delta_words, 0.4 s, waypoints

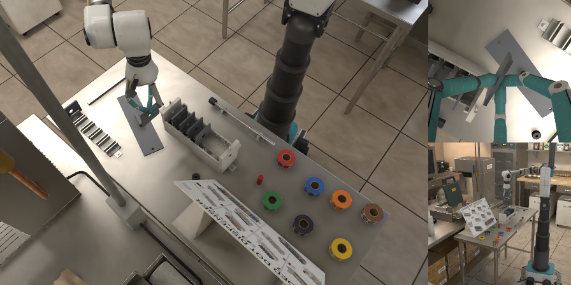R -184 815 559, -4 100 -4, -76 0 65, 2, tips 0 -10 199, 5 4 199, -5 4 199. Base. Camera 998, 1 88 48, 100 -1 0

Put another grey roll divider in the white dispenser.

R right 169 down 2 near 41 tipnear 1 tipleft 1 close 2t500509496i492493496m508494496 B500500500
